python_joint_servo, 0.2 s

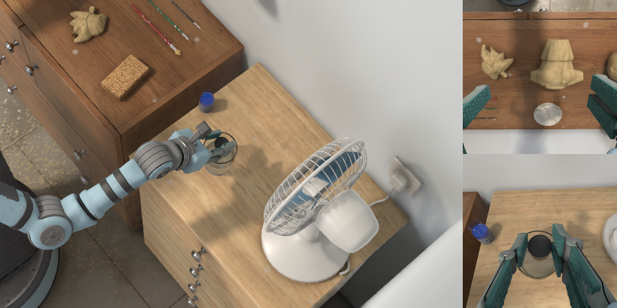R joints 24 34 80 -145 54 -3, 576 -427 136, 77 -4 -63, -6 -100 0, 33. L joints 68 0 46 0 -114 0, 552 212 213, 0 0 -100, 0 100 0, 120. Torso joints 384. Camera 53 -888 1678, 31 25 -92, 75 -65 8
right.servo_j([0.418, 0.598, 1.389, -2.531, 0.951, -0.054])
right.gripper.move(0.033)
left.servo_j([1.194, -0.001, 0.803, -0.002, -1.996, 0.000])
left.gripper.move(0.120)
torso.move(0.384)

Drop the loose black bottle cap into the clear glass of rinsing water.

right.servo_j([0.422, 0.587, 1.378, -2.543, 0.942, -0.058])
right.gripper.move(0.027)
left.servo_j([1.194, 0.000, 0.802, -0.001, -1.996, 0.000])
